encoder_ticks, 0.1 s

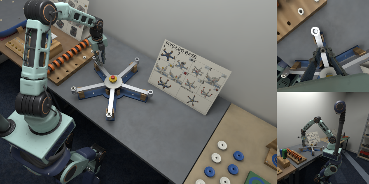R joints -18 39 -19 96 14 49 -67, 547 28 113, -2 -2 -100, 87 -50 -1, 21. Torso joints 332. Base. Camera -228 -565 1091, 55 23 -80, 43 -90 4
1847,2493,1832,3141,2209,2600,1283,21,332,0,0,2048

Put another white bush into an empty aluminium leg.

1843,2486,1830,3135,2205,2613,1289,0,332,0,0,2048
